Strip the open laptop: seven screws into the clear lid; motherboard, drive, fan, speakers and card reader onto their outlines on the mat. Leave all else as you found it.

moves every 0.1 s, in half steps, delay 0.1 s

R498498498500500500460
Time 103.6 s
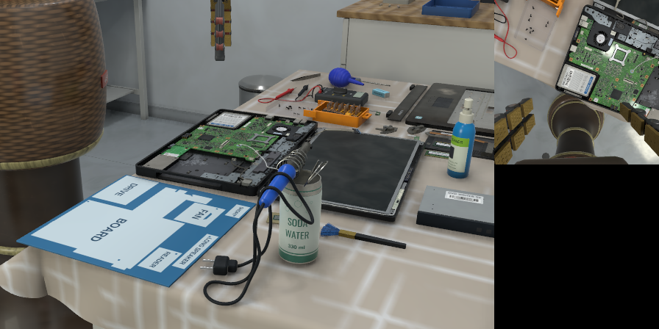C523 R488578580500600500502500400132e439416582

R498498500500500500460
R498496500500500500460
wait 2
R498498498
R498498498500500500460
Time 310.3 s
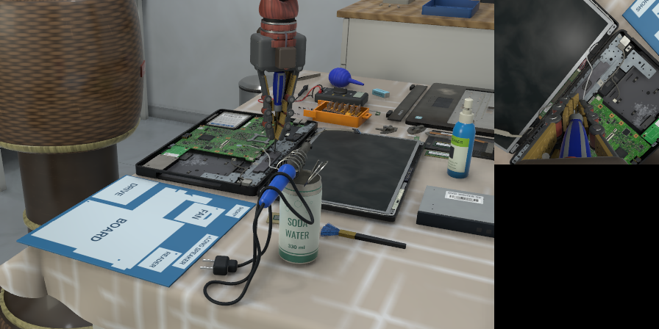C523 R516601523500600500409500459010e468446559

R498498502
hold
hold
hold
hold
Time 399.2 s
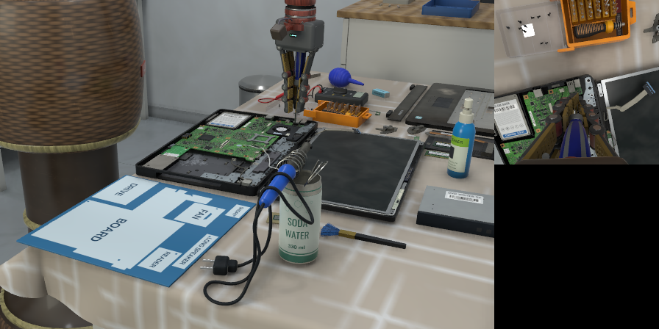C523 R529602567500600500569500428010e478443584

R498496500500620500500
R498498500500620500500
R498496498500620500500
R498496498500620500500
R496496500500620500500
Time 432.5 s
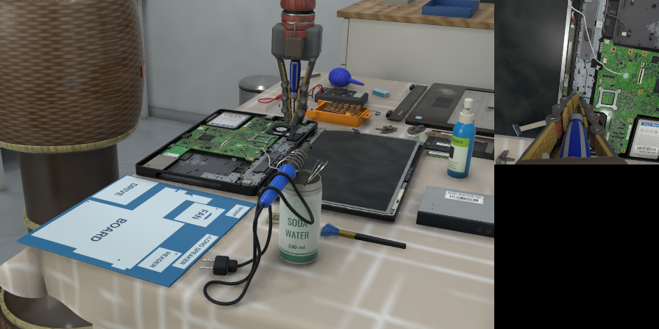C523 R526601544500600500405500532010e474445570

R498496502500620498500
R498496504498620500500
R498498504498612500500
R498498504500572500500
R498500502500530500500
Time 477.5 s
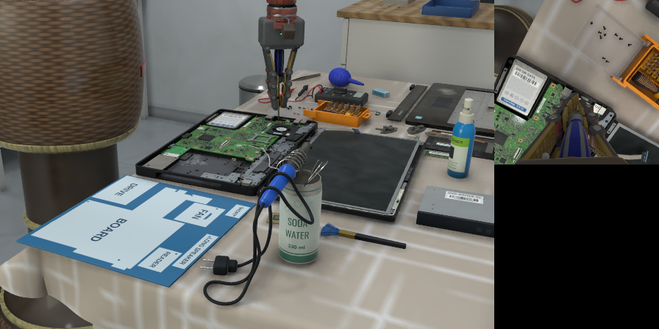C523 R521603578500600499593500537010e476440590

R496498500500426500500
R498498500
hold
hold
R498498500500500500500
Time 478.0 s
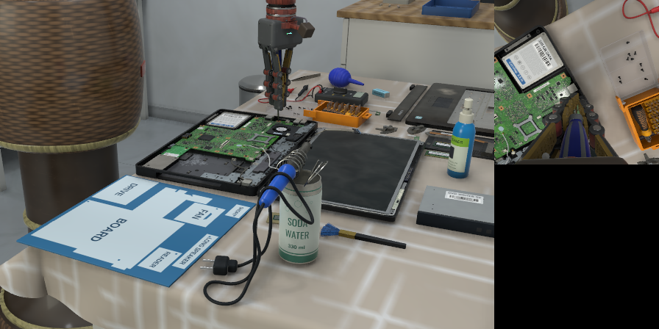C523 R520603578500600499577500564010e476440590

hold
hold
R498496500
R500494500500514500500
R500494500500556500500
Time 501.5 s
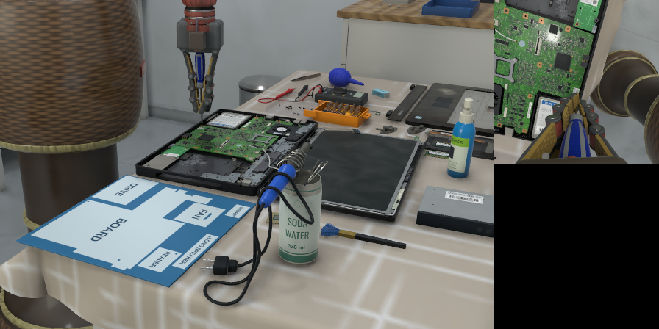C523 R478603569500600500402500520010e468431574

R496498504498610498500e500502502
R498498504500610500500e504502500
R498498504500608500500e510502499
R498498502500602500500e510504499
R498500502500566500500e508504498
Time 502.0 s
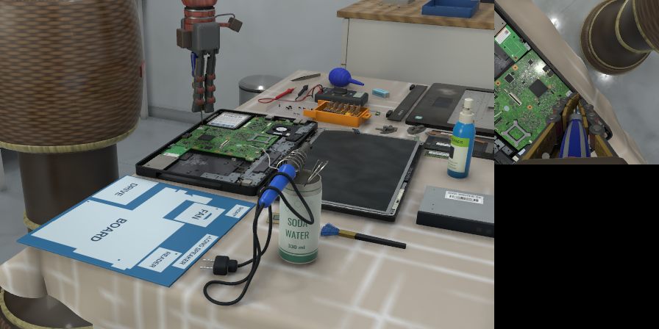C523 R478603569500600500468500595010e468431575

R496502502500528500500e506504498
Re506506502
R496500502498492500500e506504500
R498500502500452500500e506504498
R498500500500410500500e508504496
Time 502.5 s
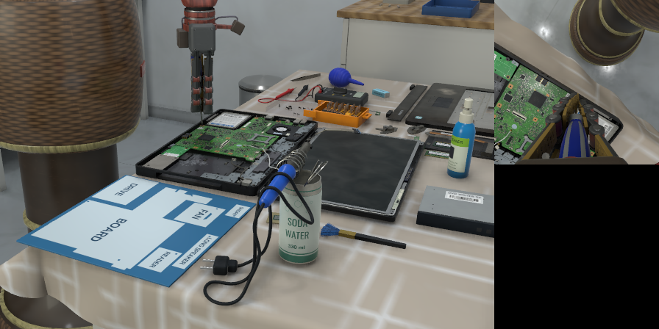C523 R478604569500600500476500597010e468431575

R498500500500384500500e504504496
R498500500500378500500
R498500500500378500500
R498500500500380500500
R498500502500380500500
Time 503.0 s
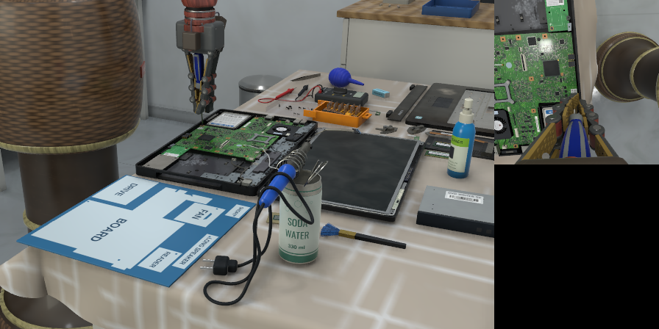C523 R478604569500600499406500533010e468431574

R498500502500380500500
R498500502500380500500
R498500502500380502500
R498500502500380502500
R498500502500380500500
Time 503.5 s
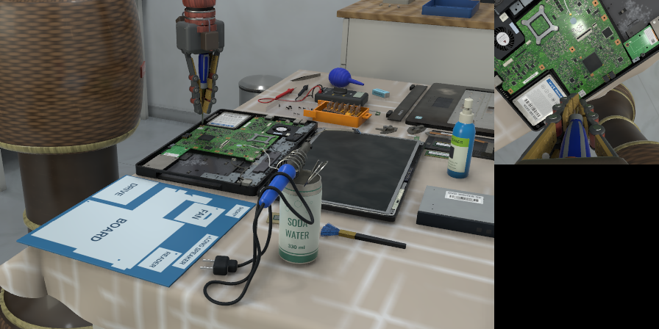C523 R478604569500600500424500435010e469431574

R498500504500380500500
R498500504500380500500
R500500502500380502500
R498500502500380500500
R498500502500380500500
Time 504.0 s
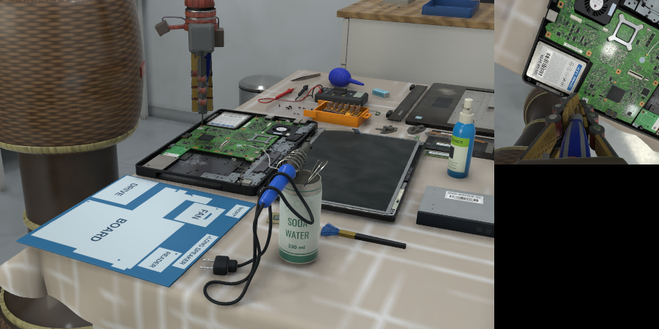C523 R479604569500600500529500404010e468431575

R498500504500380500500
R498500504500380500500
R498500504500380500500
R496500504502380500500
R496500504502380500500
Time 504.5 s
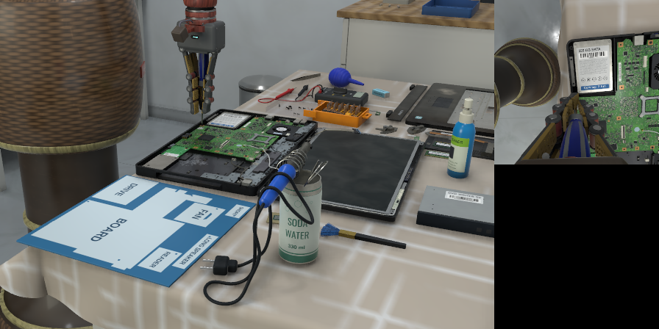C523 R478604569500600499597500477010e468431575

R496500502500380500500
R496500502500388498500
R496500502500426498500
R498500500500468500500
hold
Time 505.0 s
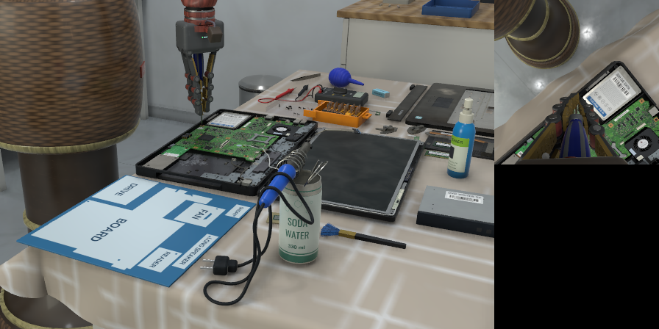C523 R478604570500600500587500549010e468431575

hold
hold
hold
R498496500
R500494500500508500500
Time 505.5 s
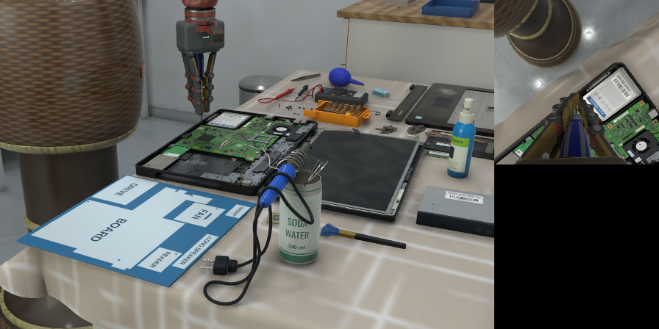C523 R478604570500600500587500550010e468431575

R500494502500544500500
R500496502500584500500
R498498502500606500500
R500498500498610500500
R498498500498610500500
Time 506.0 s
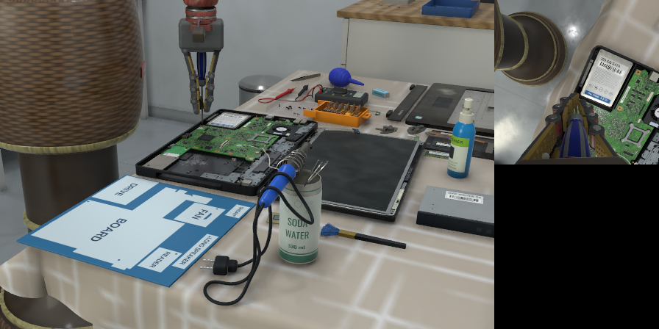C523 R479603569500600500600500495010e468431575

R500496500498610500500
R498498500500610500500
R498498500500608500500
R498498500500608500500
R498498500498610500500
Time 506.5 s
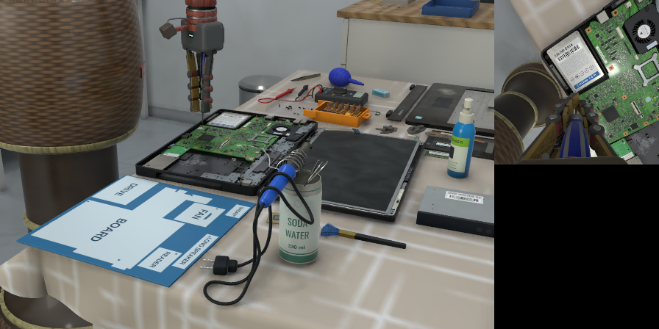C523 R479603569500600500544500410010e469430574

R496498500498610500500
R496496500500608498500
R496496500500608498500
R496500498500606500500
R498498500500590500500
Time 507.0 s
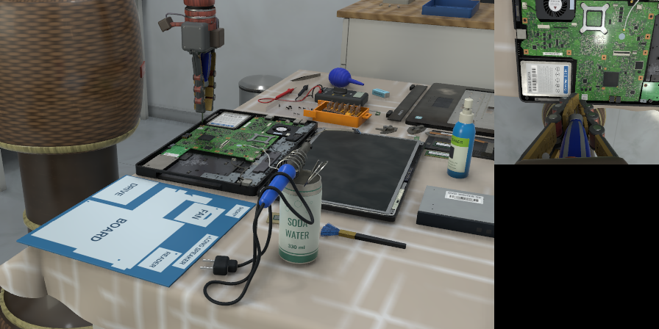C523 R479603569500600500451500413010e468431574

R498496502500572500500
R498496502500562500500
R496498500500570500500
R496498500500588500500
R496496502498602500500
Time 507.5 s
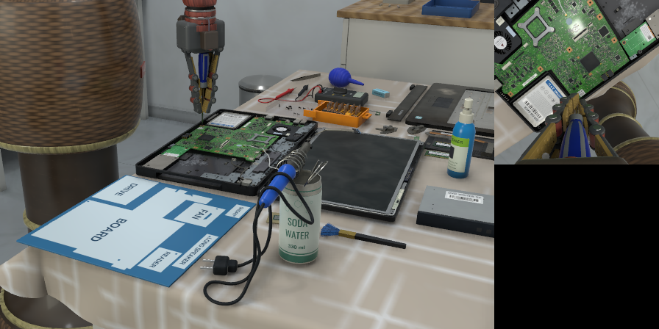C523 R478603569500600500411500454010e468431574

R498496502498608500500
R496498502500608500500
R498498502500608498500
R494496504498610498500
R494498504498610500500
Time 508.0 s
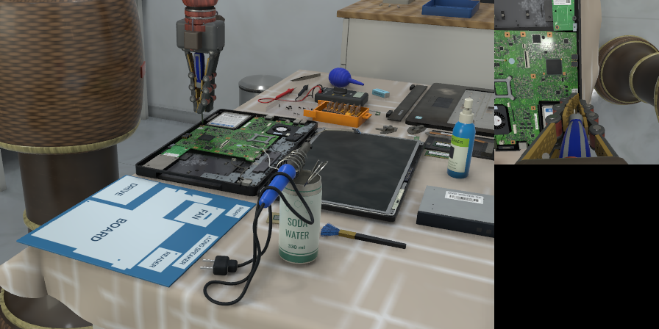C523 R478603569500600500411500546010e468431574

R498498502500608500500
R498500502500608500500
R498500502500590500500
R496500504500550500500
R496500504
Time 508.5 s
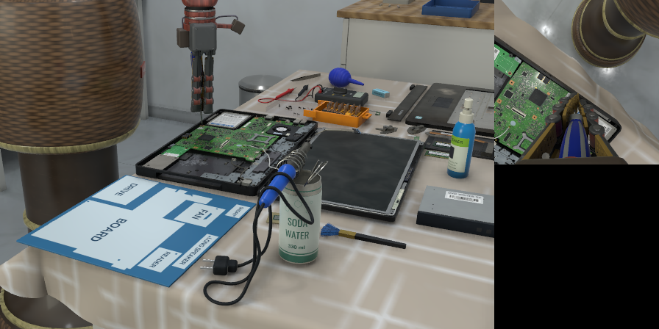C523 R478604569500600500478500598010e468431574

R496500504
R496500502498478500500
R498500500500436500500
R498500500500398500500
R498500500502382500500
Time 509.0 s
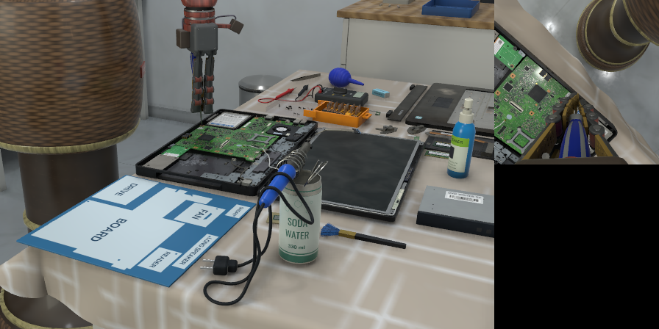C523 R478604569500600500445500584010e468431574

R498500500500378500500
R500500500500378500500
R500500500500378500500
R500500502502380500500
R500500502502384500500
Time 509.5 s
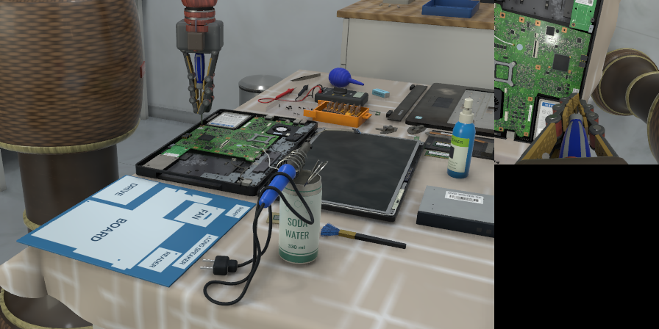C523 R478604569500600499400500494010e469431574

R500500502502392500500
R500500502500398500500
R500500502500394500500
R498500502500386500500
R498500502500380500500
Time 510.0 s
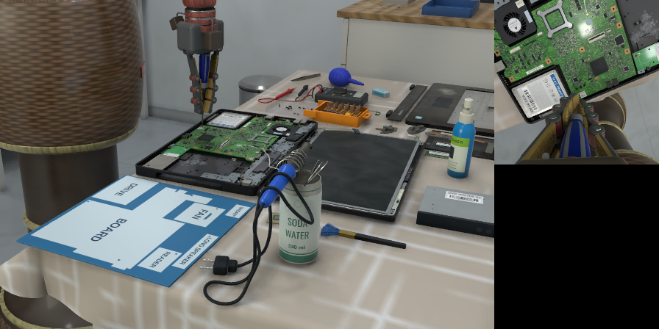C523 R478604569500600500437500422010e469431574

R498500504500378500500
R498500504500378500500
R498500504500380500500
R500500502500380500500
R498500504500380500500
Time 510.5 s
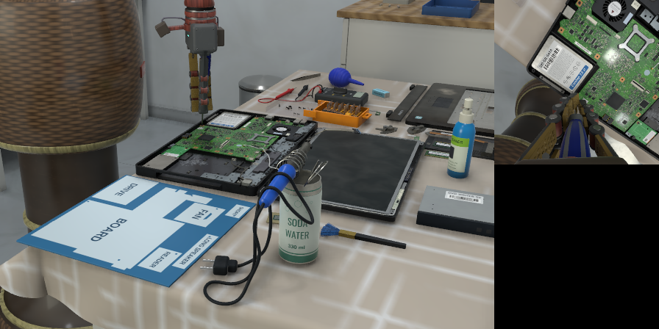C523 R478604569500600500536500407010e468431575

R498500504500378500500
R498500504500378500500
R498500504500378500500
R498500504502380500500
R498500502502380500500
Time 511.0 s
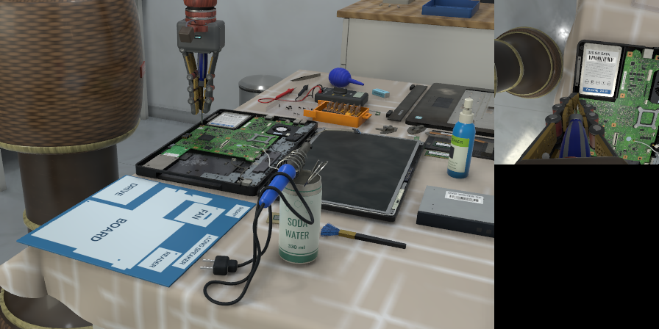C523 R478604570500600499600500495010e468431575

R496500502502384500500
R496500502500422498500
R498500502500466498500
hold
hold
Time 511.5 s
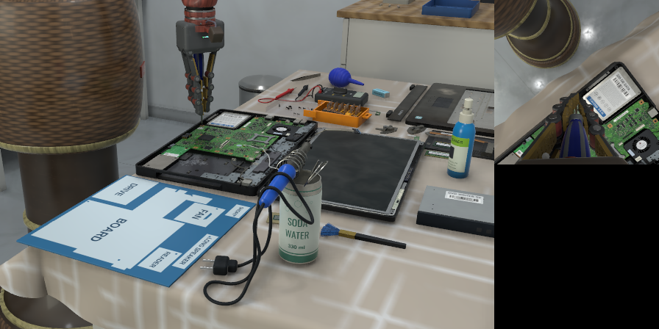C523 R478604570500600500587500549010e468431575

hold
hold
R498496500
R498494500500508500500
R500494500500546500500
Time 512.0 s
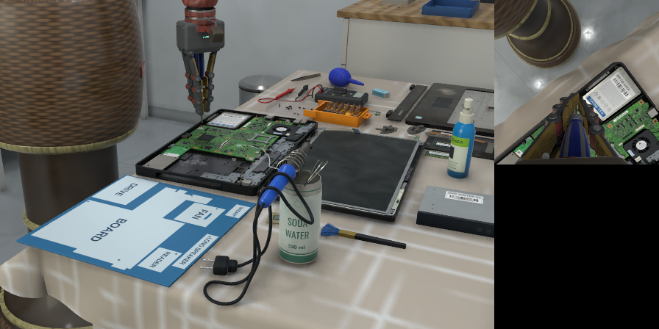C523 R478604569500600500587500549010e468431575

R500496500498590500500
R500498500498614500500
R498496502498618500500
R498498502500618500500
R500498500500618500500
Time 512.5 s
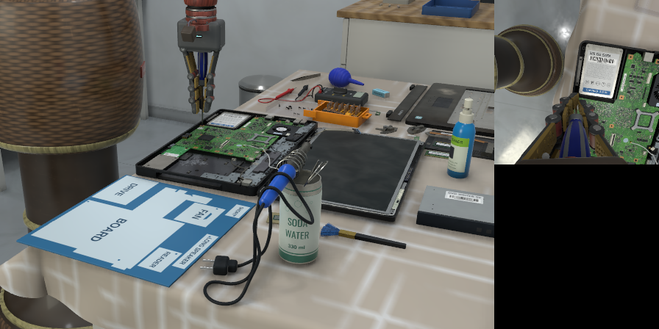C523 R479603569500600499595500469010e468431575

R498498500500618500500
R498498498500618500500
R496498500498620500500
R496498500498620500500
R498496500498618500500
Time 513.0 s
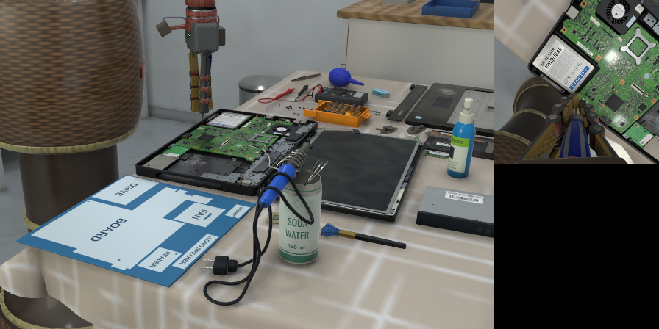C523 R479603569500600500520500402010e468431574

R498496500500618498500
R498498500500618500500
R496498500500618500500
R498498500500618500500
R496498502498618500500
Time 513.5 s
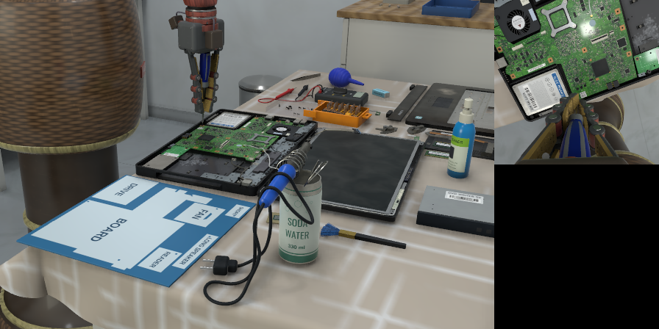C523 R479603569500600500419500441010e467431574

R496498502498618500500
R496498502500618500500
R496496502500620498500e494502502
R496496504500620498500e500502502
R496498504500618500500e508502500
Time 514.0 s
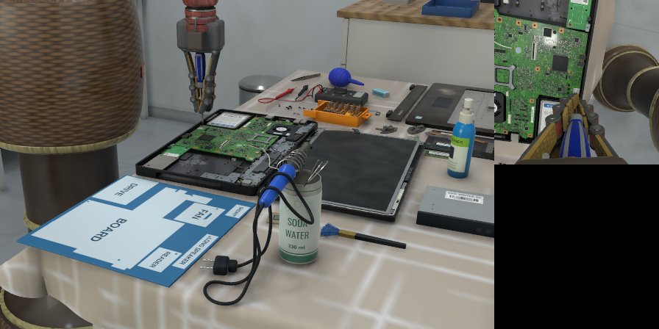C523 R478603569500600500405500531010e468431574

R498500504500618500500e510502499
R498498502498618500500e506504500
R496500502498610500500e504502502
R496498504500572500500e504504500
R496500504500530500500e506504498
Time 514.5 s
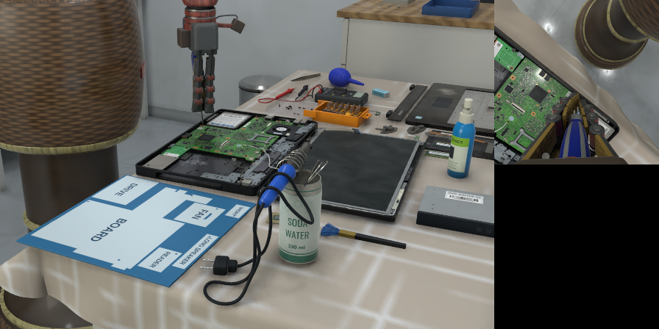C523 R478604569500600500478500598010e468431574

R498500502e506504500
R496502502500492500500
R496500502500452500500
R496500500500410500500e506504498
R496500500500384500500e508504496
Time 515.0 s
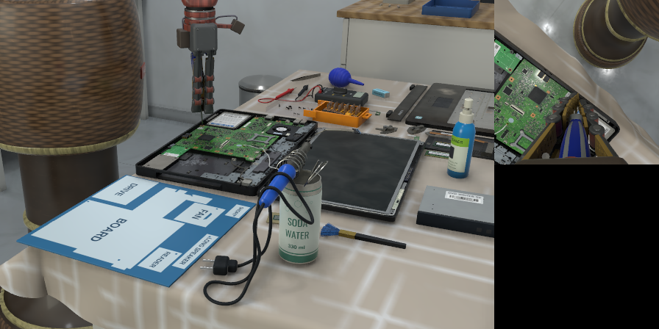C523 R478604569500600500461500592010e468431575

R498500500500380500500e510504497
R498500502500378500500e508504496
R498500502500380500500
R498500502500380500500
R498500502502380500500
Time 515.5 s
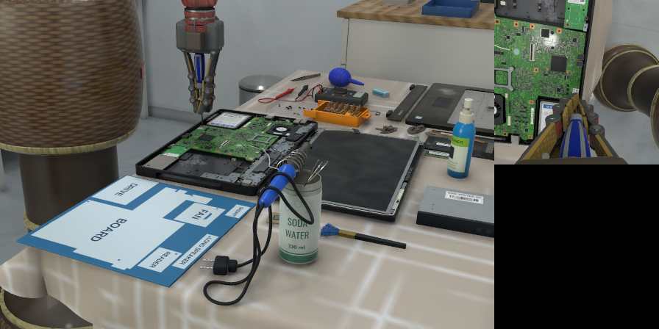C523 R478604569500600499400500503010e468431574

R498500502502380500500
R498500500500380500500
R498500502500380500500
R500500502500380500500
R500500502500380502500
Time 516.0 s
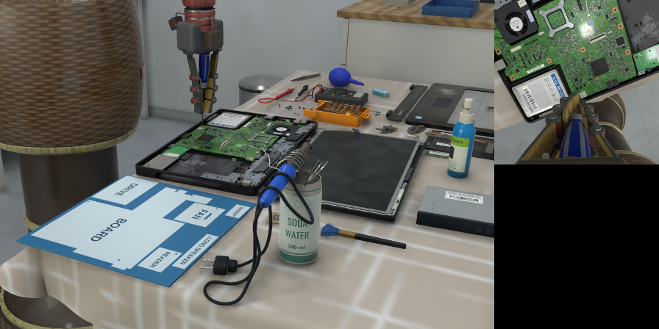C523 R478604569501600500439500421010e467431574

R498500502500380500500
R498500504500380500500
R498500504500380500500
R498500504500378502500
R498500502500378500500
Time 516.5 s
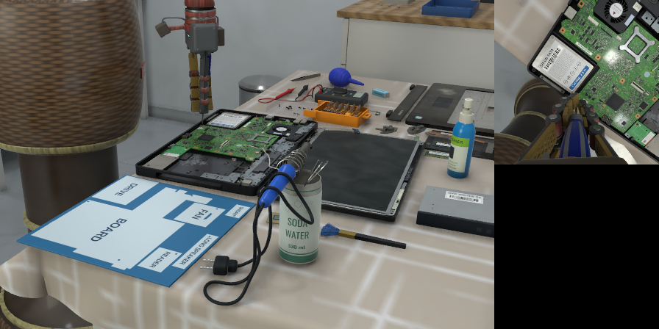C523 R479604569500600500548500412010e468431575

R498500502500380500500
R498500502500380500500
R498500502500380500500
R498500502500380500500
R498500502500380500500
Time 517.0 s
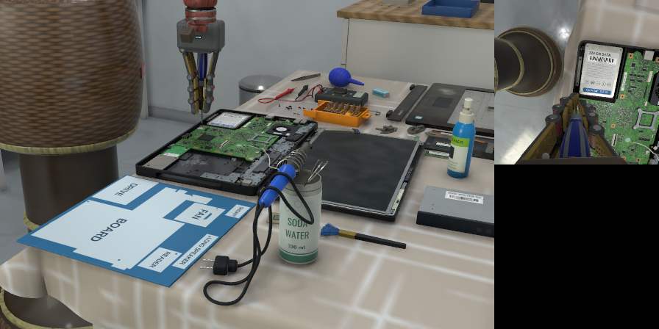C523 R478604569500600500600500497010e468431575

R496500502500388500500
R498500502502426498500
R498500502502468498500
hold
hold
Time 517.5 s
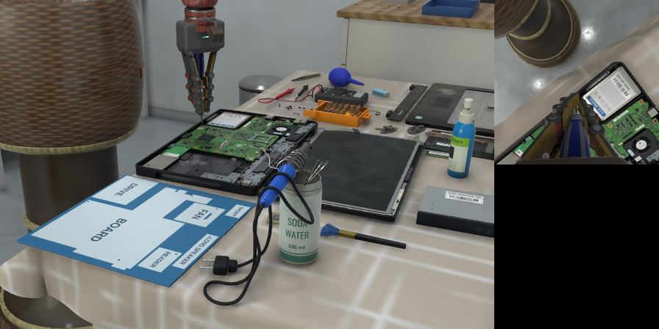C523 R478604569500600500587500550010e468431575

R498496502
R498494502500508500500
R500494502498548500500
R500496502498590500500
R500496500498614500500
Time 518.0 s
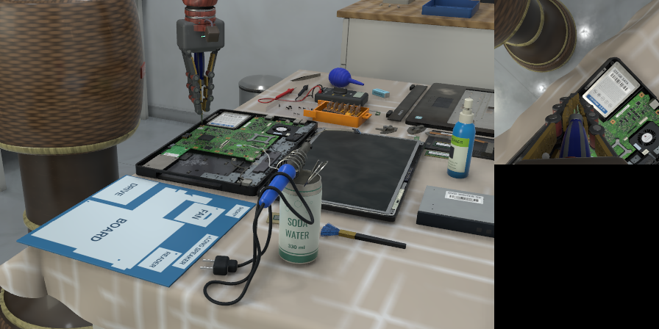C523 R479603569500600499595500531010e468431575

R498498500500618500500
R498498500500620500500
R500498500500620500500
R500498500500618500500
R498498500500618500500
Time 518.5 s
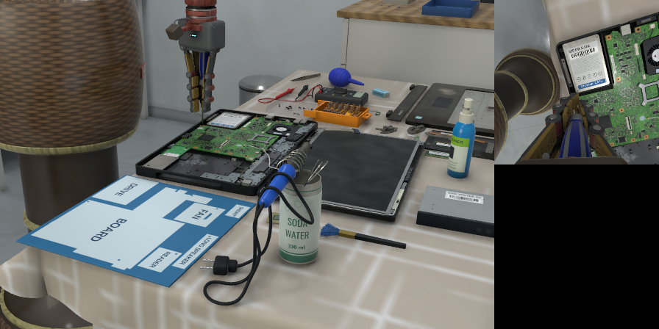C523 R479603569500600500574500433010e468430575

R496498500500618500500
R496498500498618500500
R496498500498618500500
R498496500498618500500
R496496500500618500500
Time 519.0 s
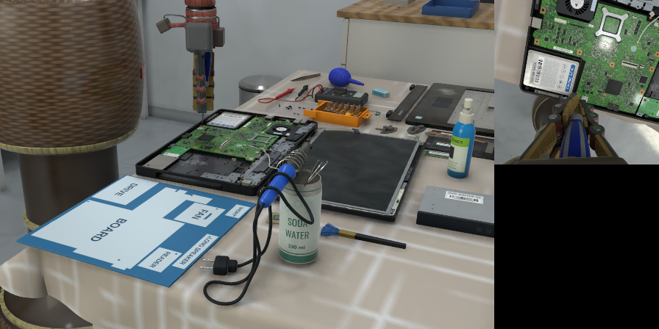C523 R478603569500600500479500402010e467431575

R498496500500618500500
R496498500500618500500
R498498500500620500500
R496498502498620500500
R498496502498618500500
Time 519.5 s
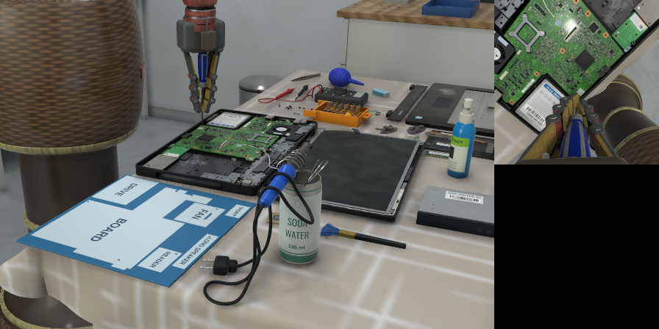C523 R478603569500600500405500469010e467431574

R496498502498618500500
R498498502500618498500
R494498504500618498500e498504504
R496496504500618500500e504504502
R498498504500618500500e510502501
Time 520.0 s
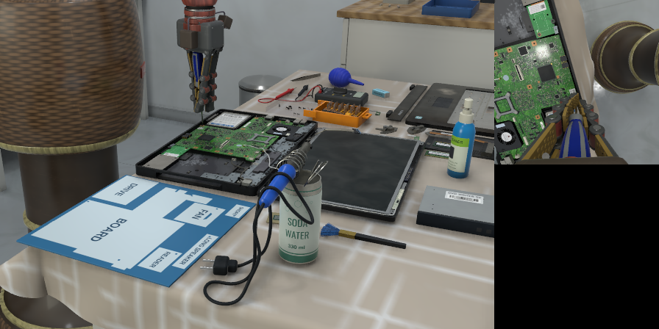C523 R478603569500600500433500574010e467430574

R500500502500612500500e508506502
R496502502498572500500e506506502
R496498502498528500500e506504502
R496500504500504500500e506504500
R498500502500492500500e506504498
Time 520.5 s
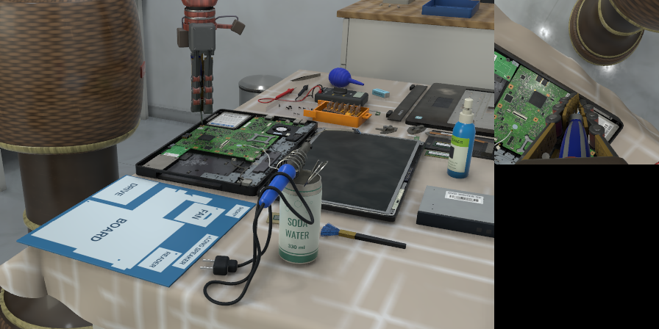C523 R478603569500600500480500598010e468431575

R496502502500454500500e506504496
R498500500500410500500e508504496
R498500500500384500500e508504496
R498500500500380500500e508504496
R498500500500380500500
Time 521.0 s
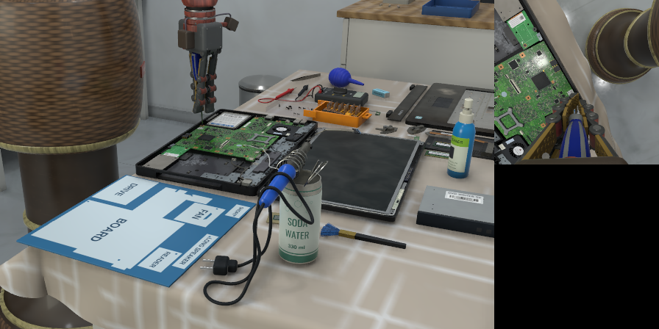C523 R478604569500600500427500569010e468431574

R498500500500380500500
R498500500500380500500
R498500502500380500500
R498500502500378500500
R498500502500378500500
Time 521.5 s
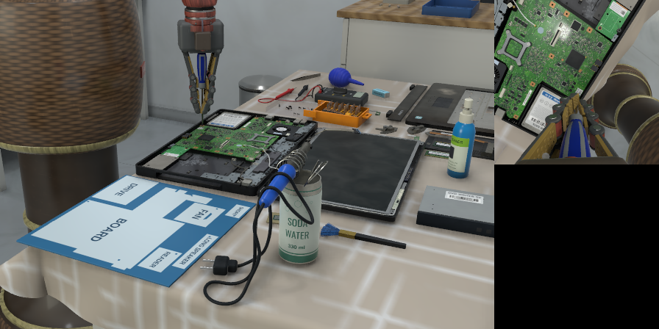C523 R478604569500600499404500472010e469431574

R498500502500380500500
R498500502500380502500
R498500502500380502500
R498500504500380500500
R498498504500380500500
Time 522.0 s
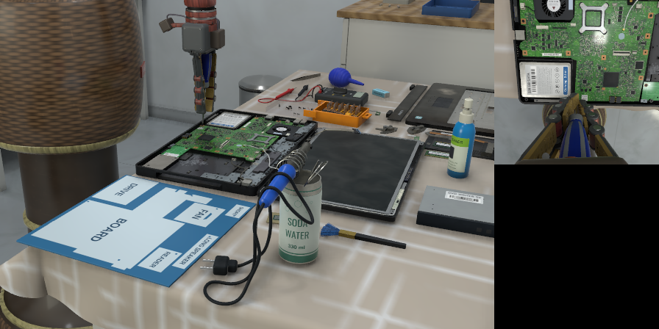C523 R479604569501600500488500401010e468431574

R498498504500380500500
R498498502500380500500
R498498502500382500500
R496500502500382500500
R496500504500382500500
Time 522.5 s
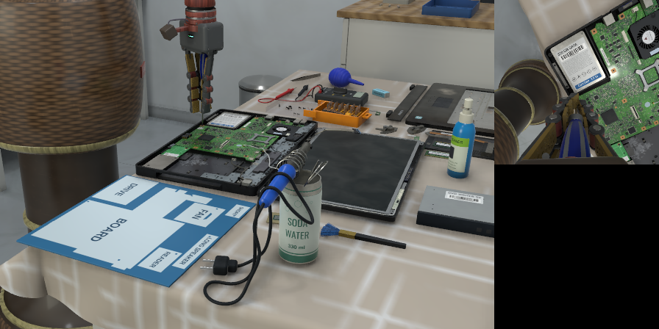C523 R479604569500600500573500432010e468431575

R496498504500382500500
R496498504500382500500
R496498502500382500500
R496498502500388500500
R498498502500428500500
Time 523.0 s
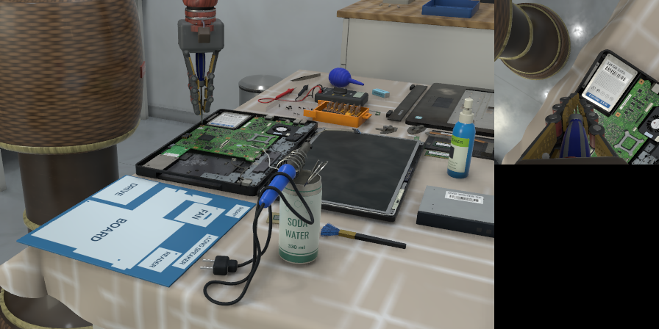C523 R478604570500600500596500529010e468431575

R498498502500470500500
hold
hold
hold
hold
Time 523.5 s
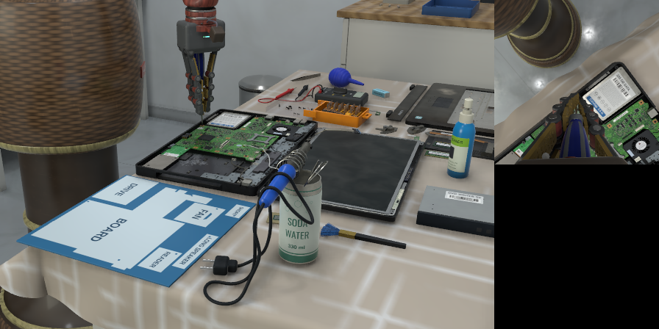C523 R478604570500600499587500550010e468431575

R496500502
hold
hold
hold
R498498500
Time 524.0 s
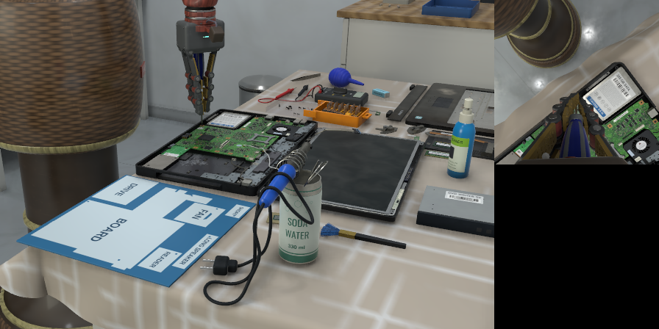C523 R478604570500600499587500550010e468431575

R498496500500508500500
R500494500500544500500
R498496502500584500500
R498498502500606500500
R500498500498608500500
